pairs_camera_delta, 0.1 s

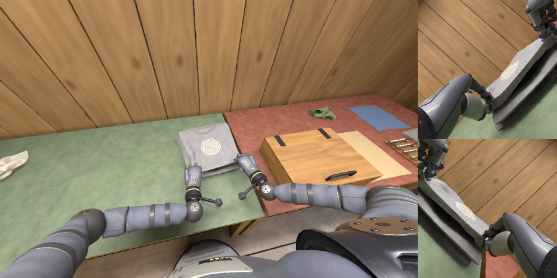R 148 116 737, -17 -2 98, -41 -91 -9, 0, tips 17 37 125, 21 53 127, 2 50 126, -13 47 122, -27 49 109. L -67 156 700, -17 -2 98, -8 100 0, 0, tips 13 -36 124, 22 -50 126, 9 -51 127, -12 -48 122, -28 -49 109. Base. Head -12 48. Camera 1498, 0 -67 -74

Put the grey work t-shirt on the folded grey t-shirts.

R: position x=+2 y=+9 z=-1 thumb thumb_x=+2 thumb_y=+34 thumb_z=-18 index index_x=-2 index_y=-24 index_z=-11 middle middle_x=+3 middle_y=-10 middle_z=-6 ring ring_x=+0 ring_y=+0 ring_z=+0 little little_x=+0 little_y=+0 little_z=+0 | L: position x=+2 y=+9 z=-1 rotation rx=+0.0 ry=+0.0 rz=+0.1 grip=-1 thumb thumb_x=+5 thumb_y=-33 thumb_z=-15 index index_x=-3 index_y=+21 index_z=-10 middle middle_x=-4 middle_y=+13 middle_z=-7 ring ring_x=+0 ring_y=+0 ring_z=+0 little little_x=+0 little_y=+0 little_z=+0 | base forward=+0 left=+0 turn_left=+0.0
